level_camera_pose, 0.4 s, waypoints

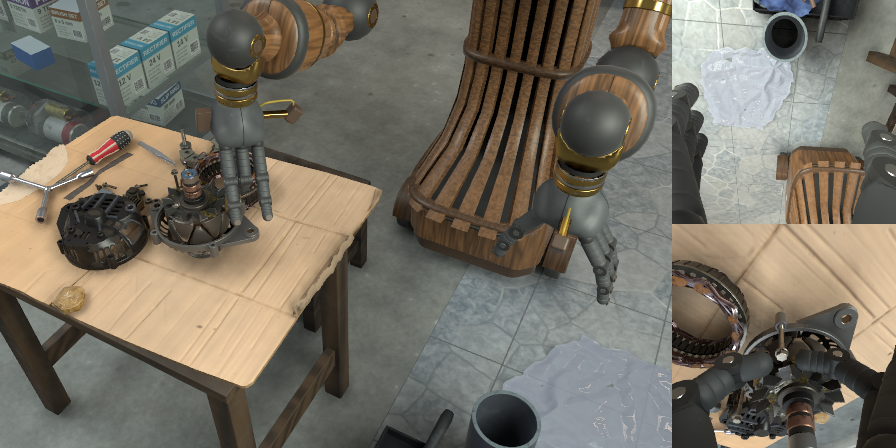R -166 638 791, -11 99 -6, 33 -2 -94, 16, tips 0 -18 129, 23 96 134, 0 16 131, -23 96 135. L 288 665 631, 0 100 0, -88 0 48, 126, tips 0 76 145, 23 -74 147, 0 -74 147, -23 -74 147. Camera 1242, -1 68 74, 100 2 0
R459659448489599494533498406016t500500500i500500500m500500500r500500500 L572666408500600500412500548126t500500500i500500500m500500500r500500500

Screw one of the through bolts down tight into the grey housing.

R459659448489599494587507452017i500507495r500506494
